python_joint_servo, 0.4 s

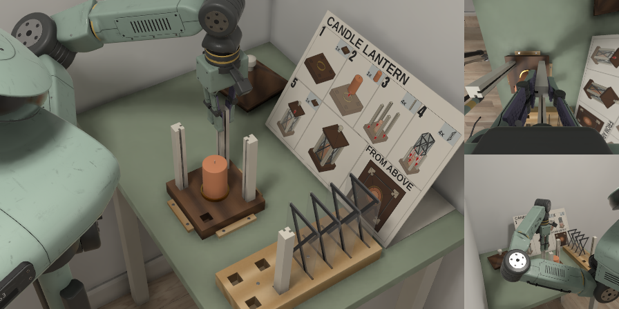R joints -52 107 63 114 62 106 44, 602 -65 978, 0 1 -100, 91 -41 0, 19. Torso joints 568. Base. Camera -184 -612 1855, 58 39 -72, 56 -83 0
arm.servo_j([-0.903, 1.873, 1.095, 1.996, 1.086, 1.854, 0.761])
arm.gripper.move(0.019)
torso.move(0.568)
base.move(0.000, 0.000, 0.000)

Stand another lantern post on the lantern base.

arm.servo_j([-0.903, 1.872, 1.096, 1.998, 1.087, 1.853, 0.761])
arm.gripper.move(0.037)
